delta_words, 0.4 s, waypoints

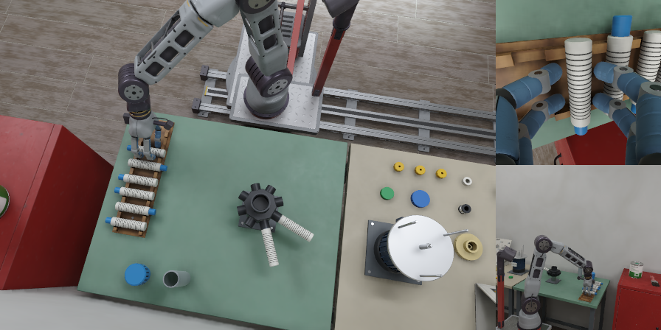R -309 1012 376, -6 93 -37, -16 -37 -91, 31, tips 18 -23 147, 18 24 147, -18 23 147, -18 -23 146. Base. Camera 1804, 0 95 30, 100 0 0

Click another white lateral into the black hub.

R down 5 near 1 tipaway 0 close 8t500504500i500495500m500495500r500505500 B500500500
